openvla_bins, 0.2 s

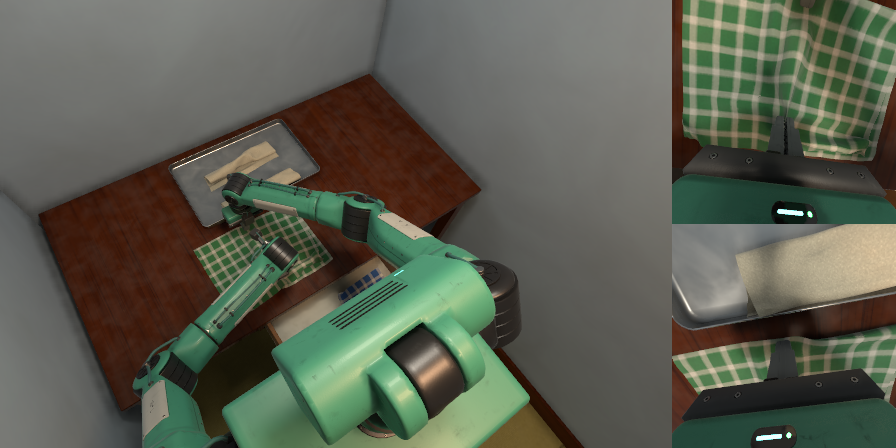R -287 6 1327, -9 49 87, 82 -45 34, 0. L -186 133 1235, -23 27 94, 83 -45 33, 2. Base. Camera 1996, 9 -49 -87

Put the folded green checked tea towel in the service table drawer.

128 128 128 128 128 128 0 127 122 124 134 125 130 12 128 128 128
